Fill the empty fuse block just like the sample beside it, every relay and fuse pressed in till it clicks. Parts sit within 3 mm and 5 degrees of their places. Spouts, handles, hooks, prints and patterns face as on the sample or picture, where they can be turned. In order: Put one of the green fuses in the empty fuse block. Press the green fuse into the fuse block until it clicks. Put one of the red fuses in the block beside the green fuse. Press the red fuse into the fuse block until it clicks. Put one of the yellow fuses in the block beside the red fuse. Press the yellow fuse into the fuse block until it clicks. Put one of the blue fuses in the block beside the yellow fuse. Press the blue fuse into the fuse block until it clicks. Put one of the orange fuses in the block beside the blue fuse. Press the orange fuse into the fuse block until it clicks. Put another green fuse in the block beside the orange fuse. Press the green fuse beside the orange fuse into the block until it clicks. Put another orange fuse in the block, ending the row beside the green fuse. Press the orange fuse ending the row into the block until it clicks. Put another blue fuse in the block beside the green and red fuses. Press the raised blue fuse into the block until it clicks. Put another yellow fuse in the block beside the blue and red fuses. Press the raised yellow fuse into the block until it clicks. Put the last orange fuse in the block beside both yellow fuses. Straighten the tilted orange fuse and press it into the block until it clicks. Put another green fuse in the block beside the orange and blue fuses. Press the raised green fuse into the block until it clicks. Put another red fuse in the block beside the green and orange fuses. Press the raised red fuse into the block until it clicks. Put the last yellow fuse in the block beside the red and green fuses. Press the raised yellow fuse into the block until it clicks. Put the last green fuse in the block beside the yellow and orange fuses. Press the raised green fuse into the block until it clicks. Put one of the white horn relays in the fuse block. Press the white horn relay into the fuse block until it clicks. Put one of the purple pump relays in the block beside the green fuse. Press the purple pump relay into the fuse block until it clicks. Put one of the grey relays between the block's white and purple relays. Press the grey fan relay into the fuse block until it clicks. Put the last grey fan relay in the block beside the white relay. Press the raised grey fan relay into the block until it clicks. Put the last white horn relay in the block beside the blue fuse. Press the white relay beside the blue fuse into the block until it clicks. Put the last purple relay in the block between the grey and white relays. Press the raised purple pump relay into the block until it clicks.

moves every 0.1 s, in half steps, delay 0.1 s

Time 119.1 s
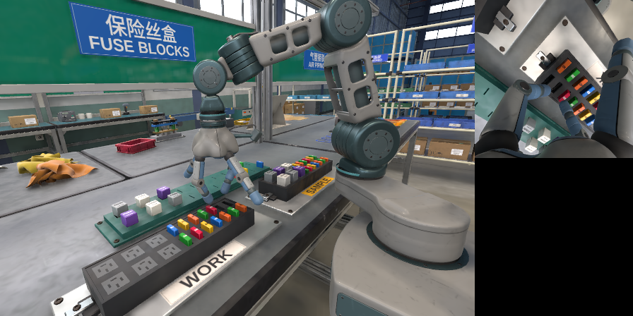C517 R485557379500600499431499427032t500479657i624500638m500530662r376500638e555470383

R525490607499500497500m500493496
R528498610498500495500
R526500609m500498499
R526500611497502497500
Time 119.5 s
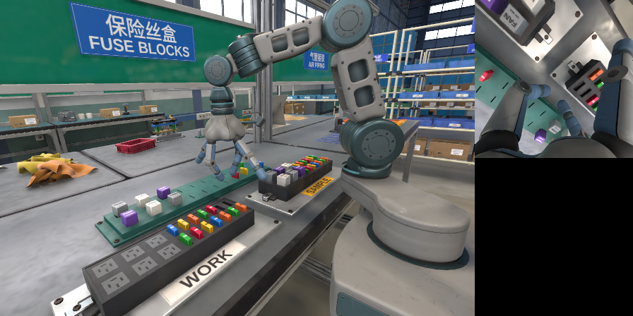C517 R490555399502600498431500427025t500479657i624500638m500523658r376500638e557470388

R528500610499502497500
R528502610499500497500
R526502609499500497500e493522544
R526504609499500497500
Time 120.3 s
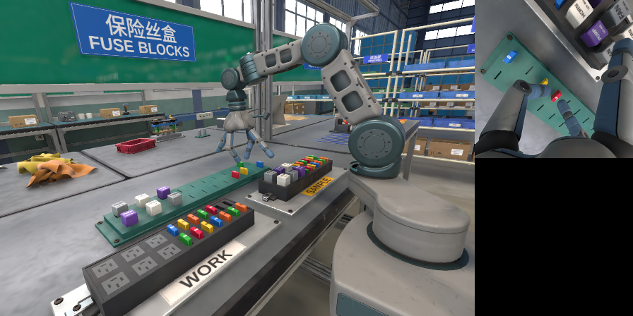C517 R501558443506600493431499427024t500479657i624500638m500522658r376500638e554478406

R501534509
R500516500
R500504500
hold
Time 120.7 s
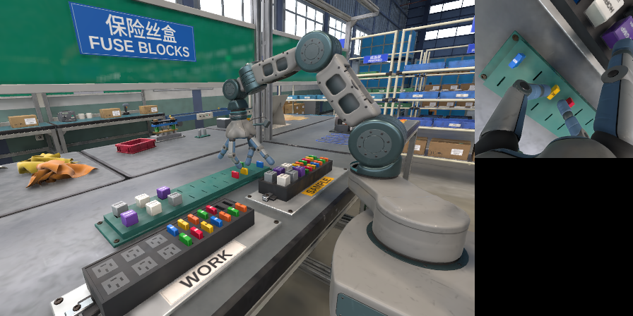C517 R503565447506600494431500427024t500479657i624500638m500522658r376500638e553480408

hold
hold
hold
R500512500t500504501m500494500
R500522500
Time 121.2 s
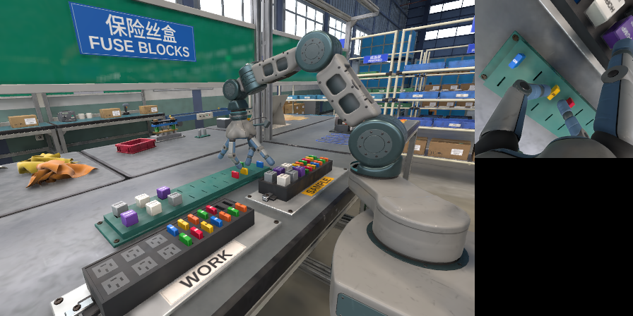C517 R502566447506600494431500427022t500480657i624500638m500521658r376500638e553480408

R500520500t500505500m500494500
R500512500t500506500m500494500
Rt500506500m500494500
Rt500506500m500494500
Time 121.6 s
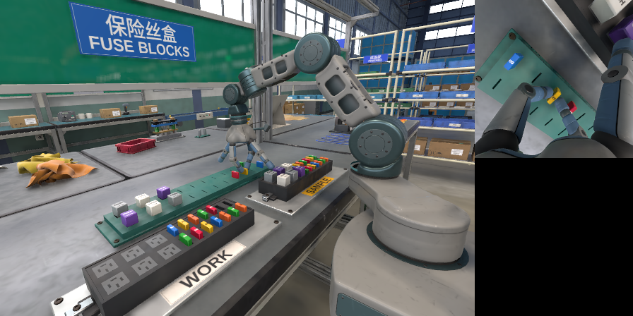C517 R502569447506600494431500427009t500486658i624500638m500514658r376500638e552481409

Rt500502499m500498499
R500496500t500505497i499500501m500492495r501500501
R500486500t500508495i496500504m500486492r504500504
R499470497500504500500t500510494i493500506m500483490r507500506
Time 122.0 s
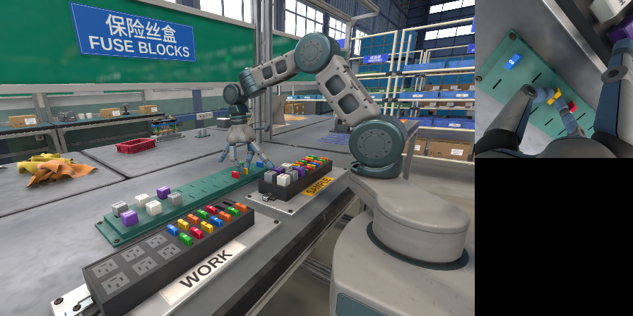C517 R502568447506600494431500427005t500488657i623500639m500512658r377500639e552481409

R499456491500514500500i493500506m500484491r507500506
R496448482500530500500i493500505r507500505
R491454461500556500500i493500505m500484491r507500505
R486466440500578500500i493500505r507500505
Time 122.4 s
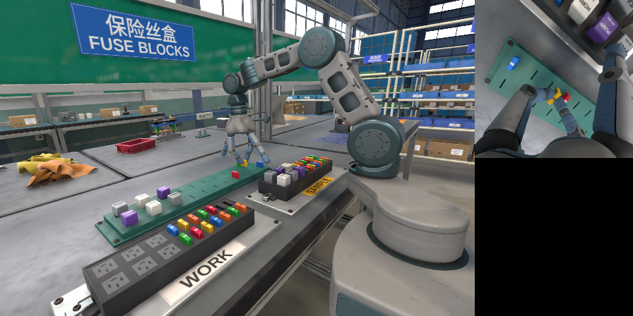C517 R501558443504600493416500445004t500489657i614500647m500512658r386500646e555477405

R481480423498592499500i493500505r507500505
R482490415498598499500i493500505r507500505
R481496412498600499500i494500503r507500504e520480463
R481498410498602499500i498500501r504500502
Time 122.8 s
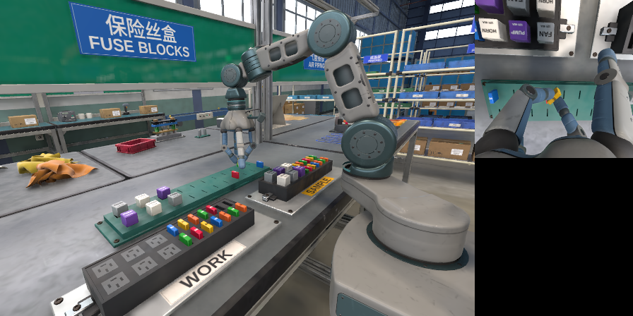C517 R497555426499600492401500512004t500489657i606500652m500512658r394500652e558472397

R481500412497602501500
R479502412499602502500i496500502r503500502
R479500410500602500500i496500502r504500502
R481498410498602499500
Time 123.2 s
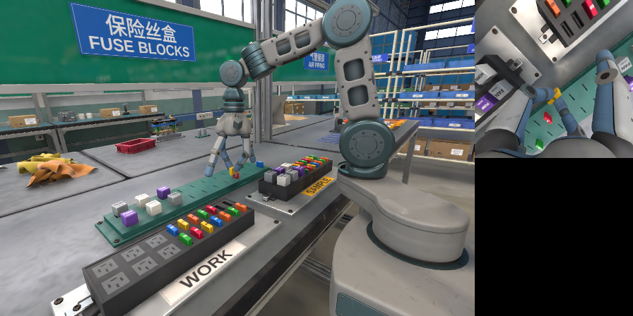C517 R493555407493600495435499576004t500489657i602500654m500512658r398500654e562468388

R481500412497600501500i497500501r501500500
R481500412500602500500i497500501r502500501
R479500412500602500500i497500501r503500501
R478502413500600500500
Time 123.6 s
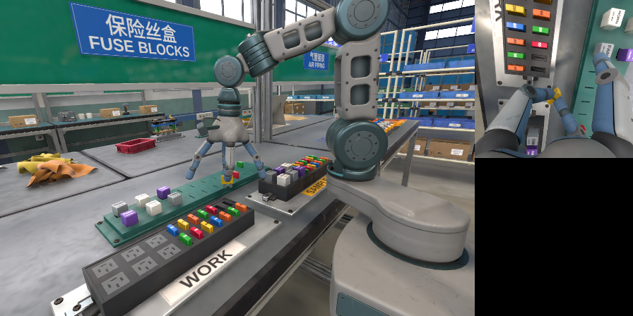C517 R488555388491600501504500600004t500489657i599500655m500512658r401500655e562467381

R481506423500596500500
R485510435499588502500e475500487
R492516459497566501500e477502494
R496518482498544499500
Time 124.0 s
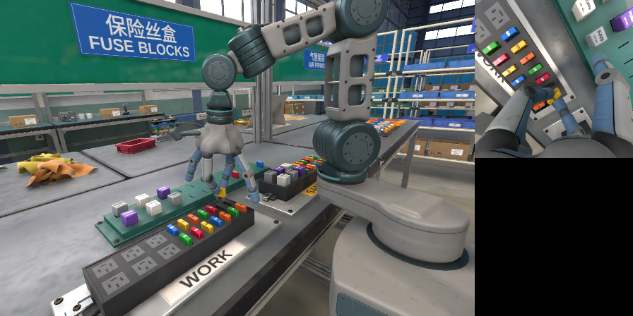C517 R485558375493600505561500579004t500489657i598500655m500512658r403500656e557467378

R498512493500522500500
hold
R502500501
hold
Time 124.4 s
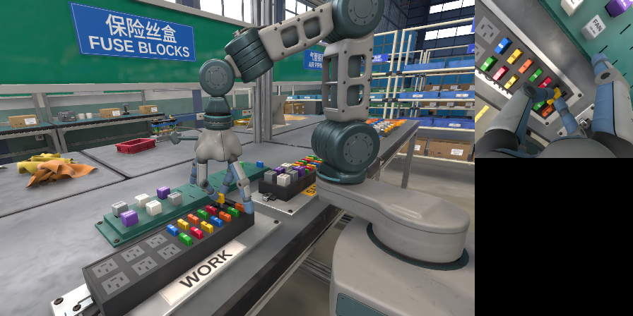C517 R485559374494600506568500573004t500489657i598500655m500512658r403500656e556467377

R500500500500500500500
R500508500499502497500
R497522501500502494500
R497530501
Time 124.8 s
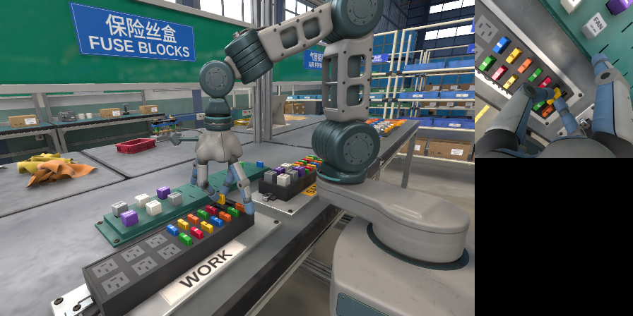C517 R485561374496600506569499572004t500489657i598500655m500512658r403500656e553467377

R498530499
R502520501500500500500
R502512501
hold
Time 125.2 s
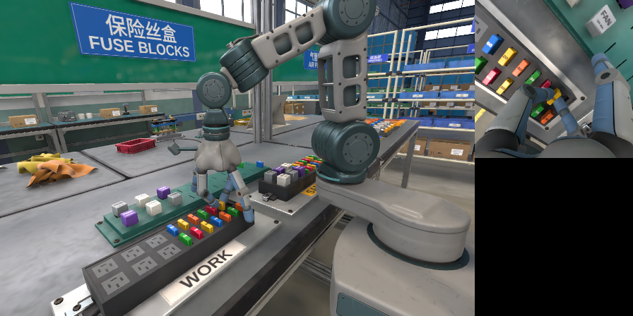C517 R485565374497600506569498572004t500489657i598500655m500512657r403500656e551468376

hold
R500504500t500504498m500492496
R500502500t500501500m500501500
R500500500t500498500m500502500
R500496500t500496500m500504500
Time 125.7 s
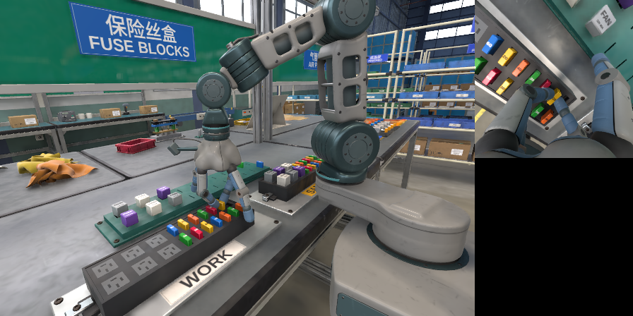C517 R485565374497600506569498572006t500489657i598500655m500514658r403500656e551468376

R502486501t500490500i507500496m500508499r492500496
R505478504498500499500t500489500i517500491r483500490
R515478516493500495500t500493501i518500489m500505500r482500489
R522484527488500493500t500498501i514500490r483500488
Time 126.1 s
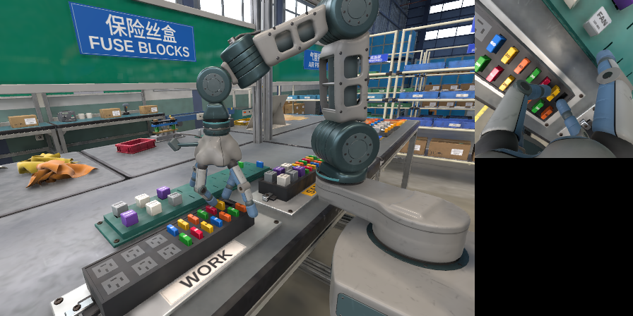C517 R486561376498600504569498572025t500478657i612500648m500521657r389500648e554467377

R517494523i509500493r488500491
R507506509t500501500i506500494
R501516498i505500495r496500496
R500522500r498500498
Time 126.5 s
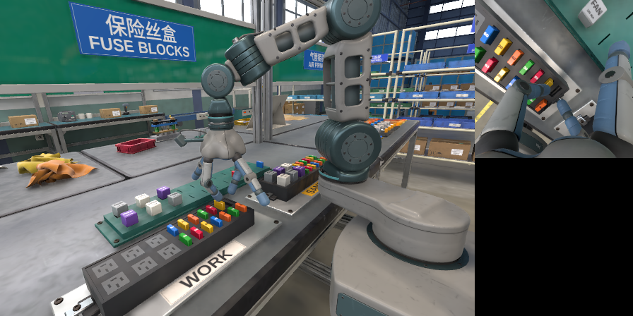C517 R488562378499600500569500572023t500480657i622500640m500522657r378500639e555467379

R501528503i502500498
R503532503r499500499
R503526503t500497502
Rt500495504
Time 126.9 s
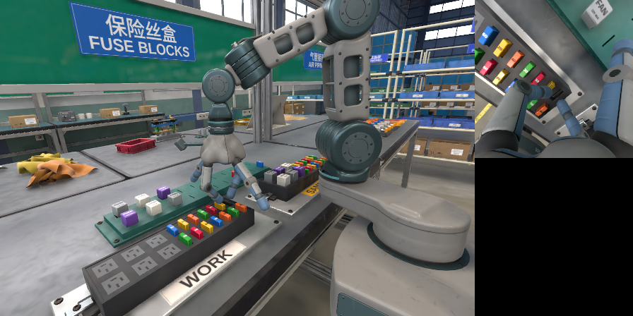C517 R488564378498600499569502573020t500483654i624500639m500522657r376500638e554467379

Rt500493505
hold
Rt500491505
R504512506502500494500t500491505
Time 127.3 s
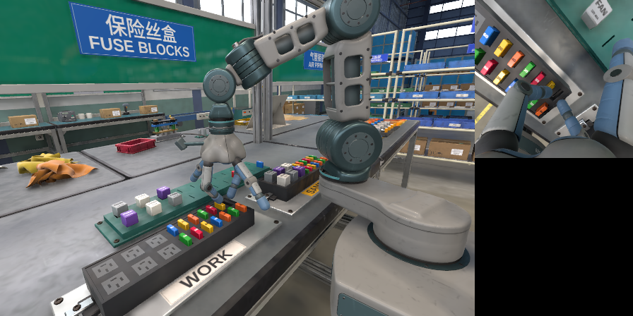C517 R488563378498600499569502573020t500482655i624500638m500522657r376500638e554467379

R504490506t500490505
R505472521t500491505
R505458546
R509460576t500503498
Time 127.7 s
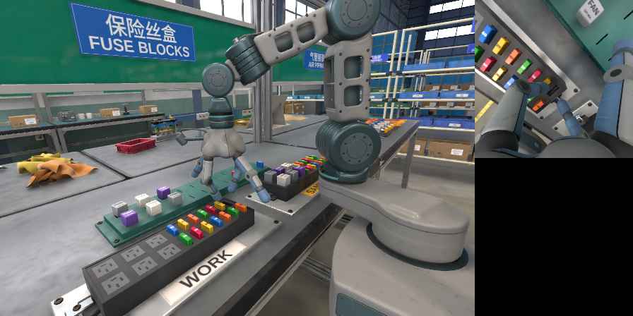C517 R489558383500600500569500573030t500472661i624500638m500522657r376500638e557467379

R511476598t500506497
R512492608t500505497
R512498613
R512500613
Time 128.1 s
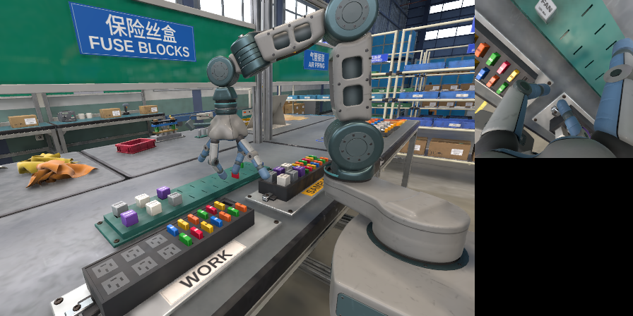C517 R491555402500600499569500573025t500478658i624500638m500522657r376500638e558468383

R512500613
R514500614e488512545
R514500614
R514502614502502501500
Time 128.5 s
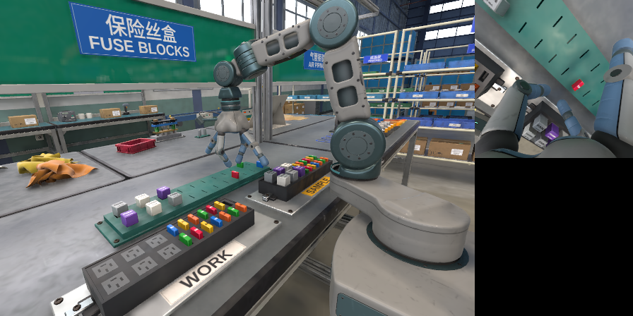C517 R495555429500600499569500573024t500478657i624500638m500522657r376500638e554470393

R510502612
R510502612
R514504614
R514514603
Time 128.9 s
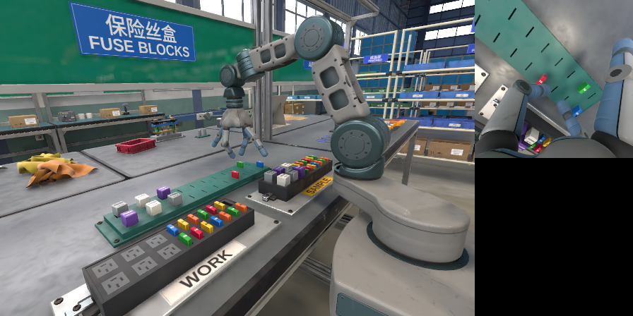C517 R497555450500600499569500572024t500478657i624500638m500522657r376500638e550474402

R509532586
R504544561
R502546530
R499534508
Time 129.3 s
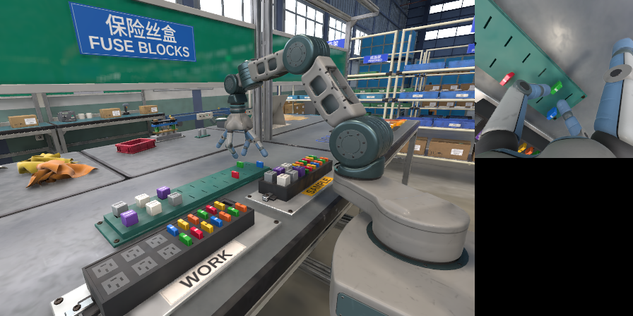C517 R499562466500600499569500572024t500478657i624500638m500522657r376500638e546481413

R500516500
hold
R500500500
hold
R498502499t500505500m500495500
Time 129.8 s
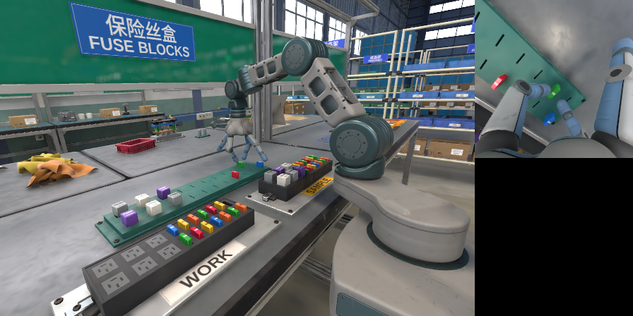C517 R499565467500600500569500572024t500478657i624500638m500522657r376500638e545482414

R498512499
R498522499t500505500m500495500
R500520500t500505500m500495500
R500512500t500505500m500495500
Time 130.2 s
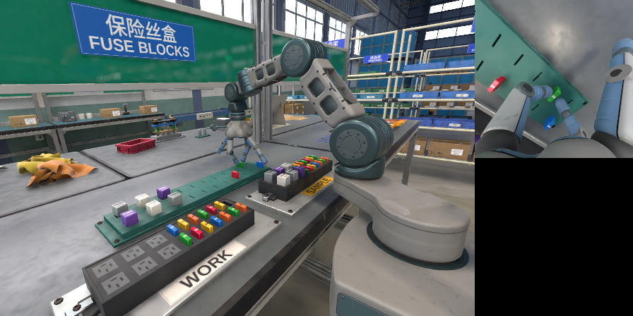C517 R499568467500600500569500572014t500484658i624500638m500517657r376500638e545482415

Rt500505500m500495500
Rt500505500m500495500
Rt500502499m500496498r500500501
R500496500t500506496i496500504m500490494r502500502
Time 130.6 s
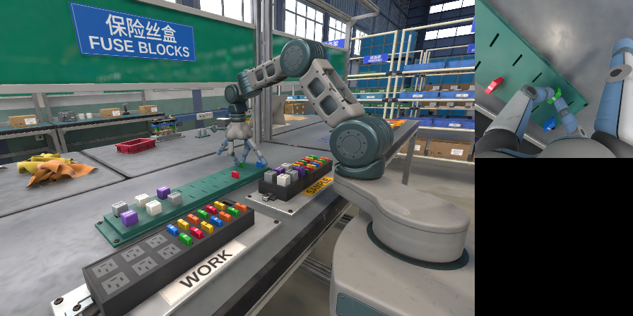C517 R499569467500600500569500572006t500488658i624500638m500513658r376500638e545483415

R500482500t500509494i493500506m500485491r506500505
R501464498500498500500m500485491r507500506
R499450485500486500500t500510495i493500505r507500505
R496446469500470500500i493500505m500485492r507500505
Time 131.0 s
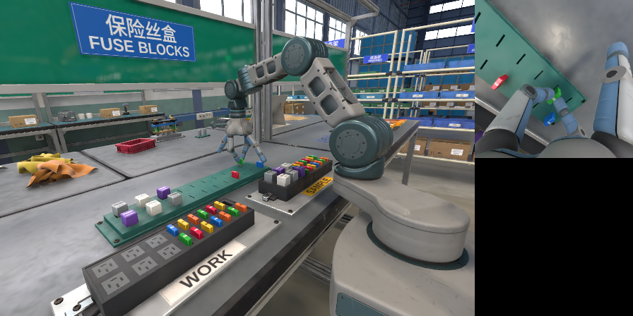C517 R499564466500600500568500573004t500489657i618500644m500512657r382500643e545482414

R493454442500444500500i493500505r507500505e523478466
R492470421500422500500i493500505r507500505e529476460
R492484406498408499500i493500505r507500505
R489494400498402499500i493500504r507500504
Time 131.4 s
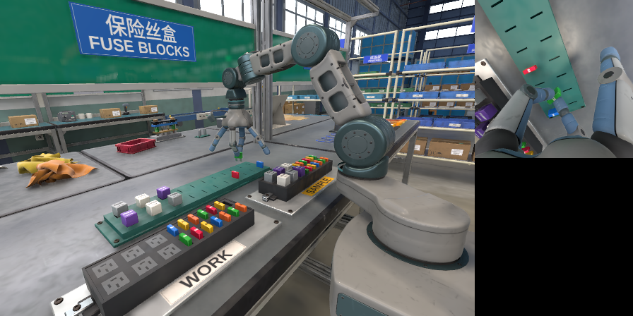C517 R498556453500600501529499596004t500489657i609500650m500512657r390500649e550477407

R487500400498398499500i494500503r507500504
R489500400500398500500i496500502r508500504
R490500399500400500500i495500502r507500504
R490500399498400499500i495500502r505500503
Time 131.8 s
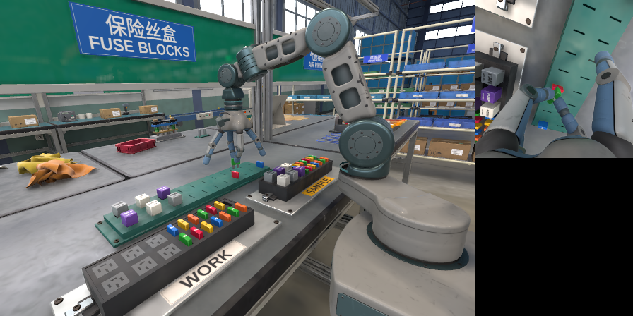C517 R495556432499600501456499590004t500489657i602500653m500512657r399500654e555472397

R489500400498398499500
R489500400499398497500
R490500399499400497500
R488500398498400499500
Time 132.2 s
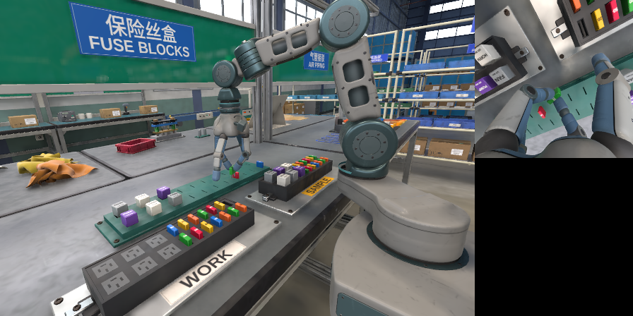C517 R493556410500600501407500537004t500489657i598500655m500512657r402500656e558470389

R489500400498398499500
R489500402500400500500
R489504407500404500500
R491510418498412499500
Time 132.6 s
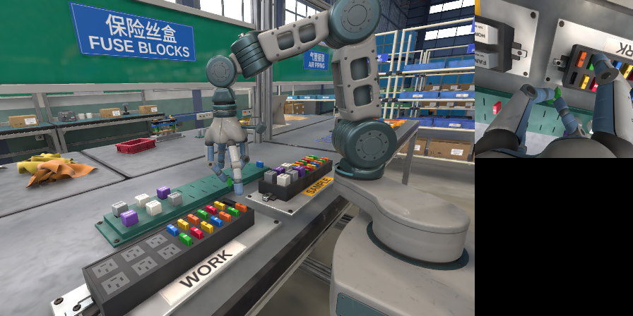C517 R490556387500600501410500456004t500489657i598500655m500512657r402500656e559468383

R496516447498434499500
R497520473498456499500
R499514491500478500500
hold
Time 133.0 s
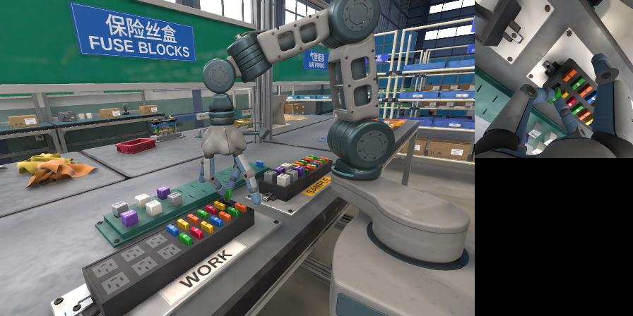C517 R489559379500600500431500428004t500489657i598500655m500512657r402500656e557469382

hold
hold
R500512500497500501500
R500524500497500503500
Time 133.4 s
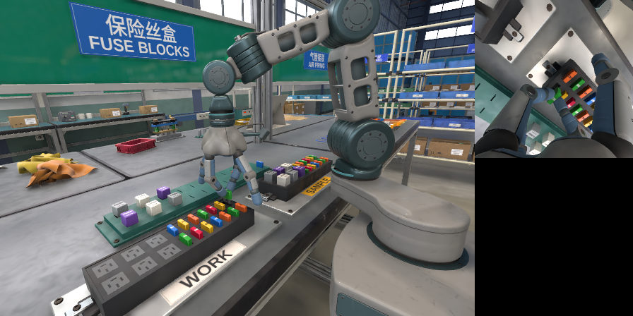C517 R489560379500600500432500427004t500489657i598500655m500512657r402500656e557469382

R502530501
R500526500
R500516500
hold
